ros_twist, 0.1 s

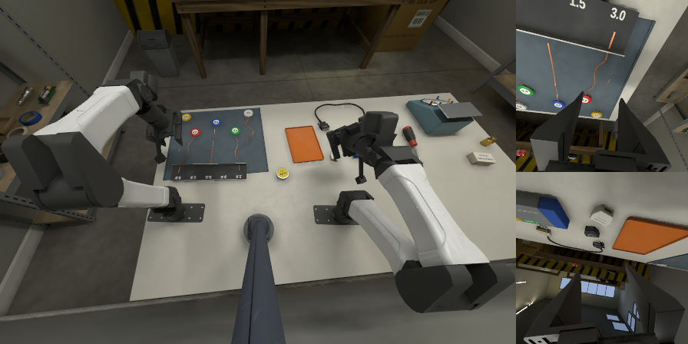R 288 -305 113, 80 4 -60, -30 90 -33, 75. L 290 326 102, 31 4 -95, -7 100 2, 60. Camera -96 1 624, 46 1 -89, 2 -100 0

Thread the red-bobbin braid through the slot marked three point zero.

finished: true
